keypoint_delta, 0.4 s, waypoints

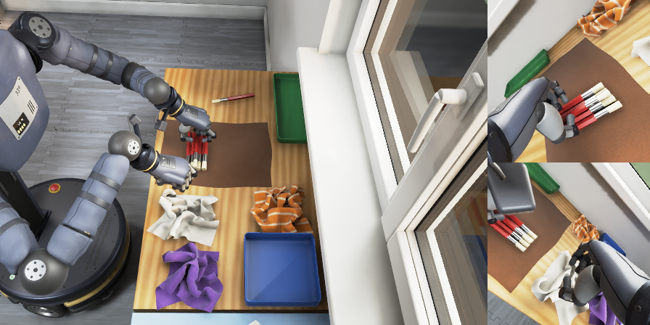R -126 994 654, 0 100 1, 99 0 15, 13, tips 17 27 106, 18 67 108, 6 43 74, -10 40 66, -21 39 59. L -83 1051 846, 0 100 0, -100 0 -1, 13, tips 17 -27 107, 18 -67 108, 7 -43 74, -10 -40 66, -22 -40 59. Base. Camera 1846, 4 80 59, 100 -5 0

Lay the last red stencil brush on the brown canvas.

R500500500496500500505500501t500500500i500500500m500500500r500500500l499500500 L541490583500499516501499482t500500500i501500500m500500499r500500499l500500500
